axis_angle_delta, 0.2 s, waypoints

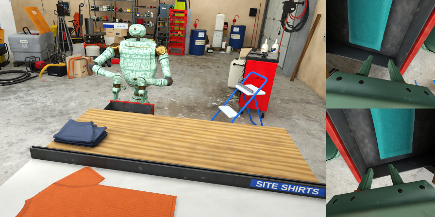R 392 -141 842, 7 -11 -99, 100 -1 7, 44. L 398 131 842, 7 11 -99, -100 1 -7, 44. Base. Camera 2447 598 1697, -91 -12 -40, -15 99 3

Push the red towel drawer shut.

right position: -2.1 1.0 0.0; gripper: 3.3
left position: -0.4 1.7 1.5
base: 0.0 0.0 0.0
